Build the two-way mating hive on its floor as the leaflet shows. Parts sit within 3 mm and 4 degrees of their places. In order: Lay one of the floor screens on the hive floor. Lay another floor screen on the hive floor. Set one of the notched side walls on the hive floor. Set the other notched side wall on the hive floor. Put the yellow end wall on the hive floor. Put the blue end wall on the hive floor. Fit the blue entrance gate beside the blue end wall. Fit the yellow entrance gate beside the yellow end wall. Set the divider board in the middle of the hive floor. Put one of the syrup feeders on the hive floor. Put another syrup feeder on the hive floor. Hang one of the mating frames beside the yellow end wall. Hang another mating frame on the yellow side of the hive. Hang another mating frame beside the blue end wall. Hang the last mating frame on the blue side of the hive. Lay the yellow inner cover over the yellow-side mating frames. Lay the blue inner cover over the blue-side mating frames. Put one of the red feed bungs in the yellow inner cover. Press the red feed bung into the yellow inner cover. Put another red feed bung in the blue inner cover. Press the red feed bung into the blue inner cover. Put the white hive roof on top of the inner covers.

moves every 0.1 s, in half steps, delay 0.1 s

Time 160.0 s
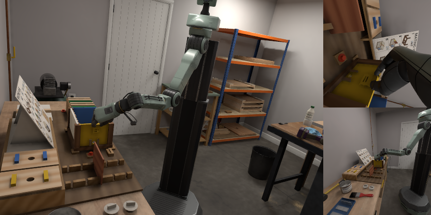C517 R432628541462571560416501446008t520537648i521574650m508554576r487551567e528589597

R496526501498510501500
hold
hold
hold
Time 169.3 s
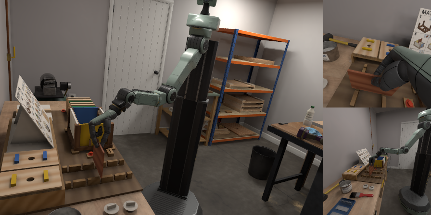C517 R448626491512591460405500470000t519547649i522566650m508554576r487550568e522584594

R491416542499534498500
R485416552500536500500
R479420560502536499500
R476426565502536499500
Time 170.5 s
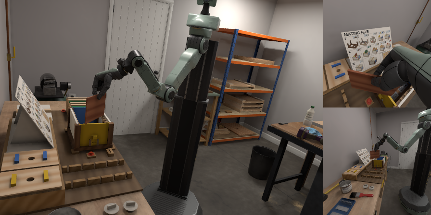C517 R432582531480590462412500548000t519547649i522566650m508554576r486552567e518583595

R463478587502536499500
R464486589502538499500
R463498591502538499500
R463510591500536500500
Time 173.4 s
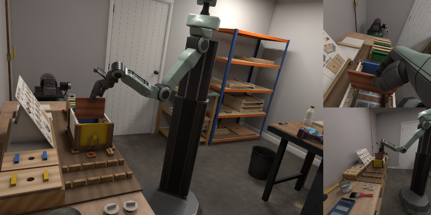C517 R414604577460591486469501595000t520547648i522566650m508554576r486552567e513586606

R500580500
R500578500
R502564499
R502546499
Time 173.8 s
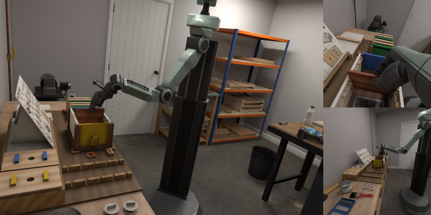C517 R414621576460591486469501595000t520547648i522566650m508554576r486552567e516589609

R502532499
R501522502
R501510502
R500502500
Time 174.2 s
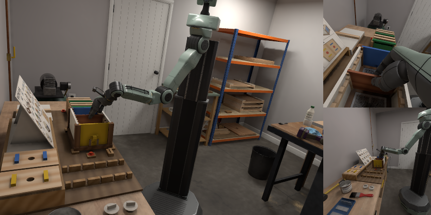C517 R414629576460591486469501595000t520547648i522566650m508554576r486552567e517590610

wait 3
Rt502509498i501493498
Rt500503499i500498499
R500502500t500499500i500501500
R500502500
Rt500499500
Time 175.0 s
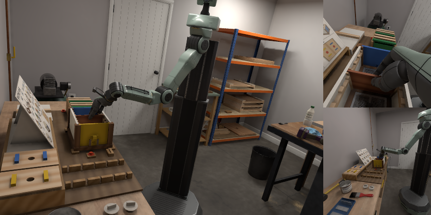C517 R414630576460590486469501595000t519545649i522568650m508554576r486552567e517590610

Rt500499500i500501500
Rt500497500i499503500
Rt500496500i499505500
Ri499503500m500500502r500499502
Rr500498506
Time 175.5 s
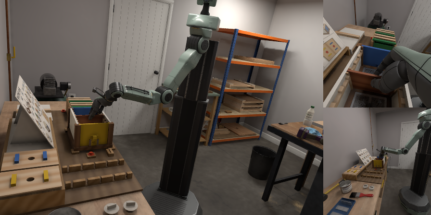C517 R414630576460591486469501595002t519542649i521571650m508554576r486552568e517590610

Rt500499500i500501500m500499508
Rm500499505r501499507
Rm500499508r501499506
Rm500500506r501499505
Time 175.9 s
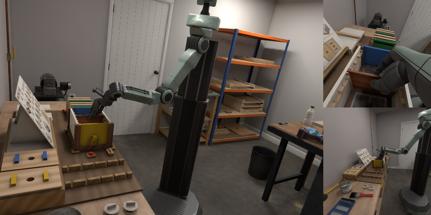C517 R414630576460591486469501595003t519540649i521573650m508553583r486550575e517590610

Rt500499500m500500506r500499503
R500496500
R500480500
R500464500t500498500i499502500
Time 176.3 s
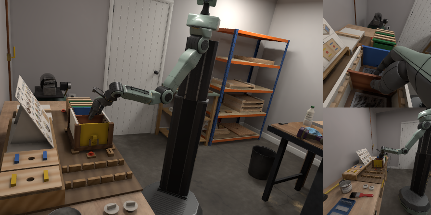C517 R414629576460591486469501595004t519540649i521573650m508552589r487549579e517590610

R499458504t500496500i499504500
R497462511
R486470533
R476480556499498498500
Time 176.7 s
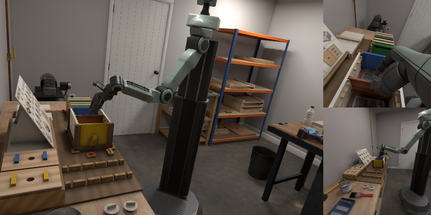C517 R413620578460590486469501595009t519536649i521576650m508552589r487549579e516590609

R466490580i500501500
R460496596501498498500
R459502600
R458506598500498500500
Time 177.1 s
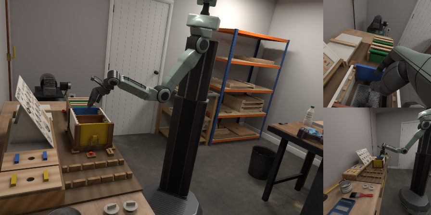C517 R405618597462591485467502595010t519536649i521577650m508552589r487549579e514591617

R458510598502498499500
R459512600501498498500
R459516600501496498500
R458520598501496498500
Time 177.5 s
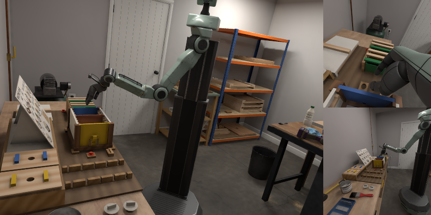C517 R396621619464592485465502594010t519536649i521577650m508552589r487549579e510591626

R458524596501496498500
R459526594501494498500
R464528580501494498500
R472530564503496497500
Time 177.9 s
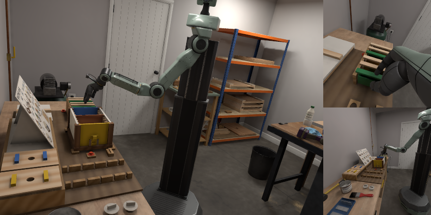C517 R386627640468593484461502592010t519536649i521577650m508552590r487549579e505590635

R485528535503498497500
R493526512502498499500
R498516501
R502504499500500500500
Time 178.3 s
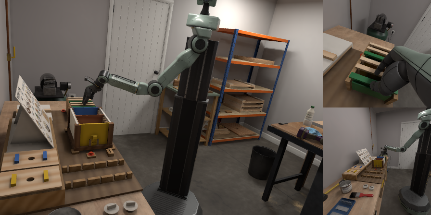C517 R383633647470594484459502591010t519536649i521577650m508553590r487549579e502588639

hold
hold
R501514498
R503528497
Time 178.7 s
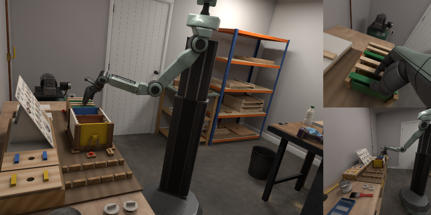C517 R383633647470594484459502591010t519536649i521577650m508552590r487549579e502588639

R503532497
R501526498
R502514499
hold
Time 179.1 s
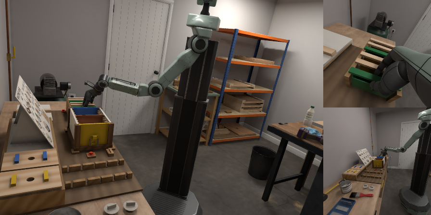C517 R384639646470594484459502591010t519536649i521577650m508552590r487549579e503589639

R500500500
R500500500t501502500i500499500
Rt500505500i500496500
hold
Rt500504500i500495500
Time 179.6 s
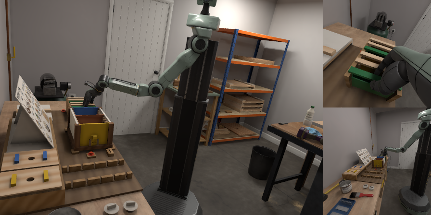C517 R384640646470594484459502591006t519539649i521575650m508552589r487549579e503589639

Rt500501500i500499500
Rt501507498i501493498m500500498r500500499
Rt501514495i502487495m500499496r500500496
Rt502517494i503483494
Rm500500496r500500496
Rt502517495m500500496r500500497
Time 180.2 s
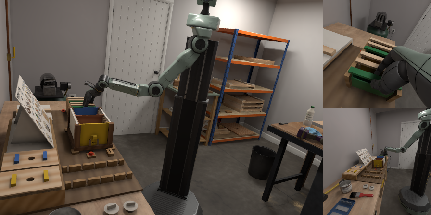C517 R384640646470594484459502591002t519541648i521572650m508552586r487549576e503589639

Rm500500496r500500497
Rm500500496r500501497
hold
R500496500m500500496r500501497
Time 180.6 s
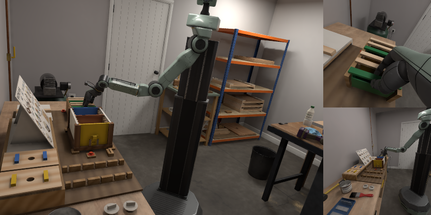C517 R384640646470594484459502591002t519541648i521572650m508552581r487549572e503589639

R500480500
R500464500m500501497r500501497
R502452499
R502446499
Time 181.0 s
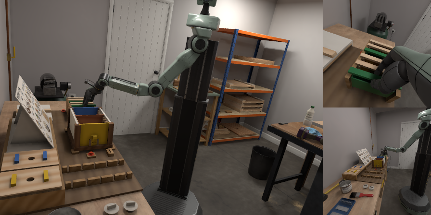C517 R384636646470594484459502591002t519541648i521572650m509552577r487550569e503589639

R500442500m500501499r500501499
R500444500
R500446500
R500446500
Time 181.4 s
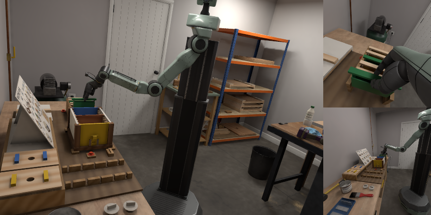C517 R384623646469594484459502591003t519541648i521572650m509554576r487551567e502588638

R503448495
R507452488
R518452466
R528450445
